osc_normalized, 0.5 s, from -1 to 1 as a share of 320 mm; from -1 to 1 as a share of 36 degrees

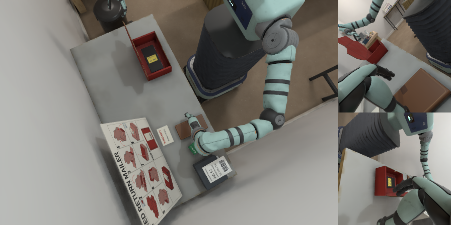R 602 -267 964, 33 23 -92, -59 81 -1, 63, tips 13 2 104, 18 77 105, 3 77 105. L 509 366 855, 0 -2 -100, 2 100 -2, 81, tips 13 10 103, 18 -88 105, 3 -89 105. Base. Camera 660 413 1772, -8 -16 -98, -90 44 0

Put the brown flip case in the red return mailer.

[0.000, 0.000, 0.000, 0.000, 0.000, 0.000, -0.54, 0.000, 0.000, 0.000, 0.000, 0.000, 0.000, 0.000, 0.000, 0.000, 0.000, 0.006, -0.003, -0.007, -0.003, -0.011, -1.00, 0.000, 0.000, 0.000, 0.000, 0.000, 0.000, 0.000, 0.000, 0.000, 0.000, 0.000, 0.000]
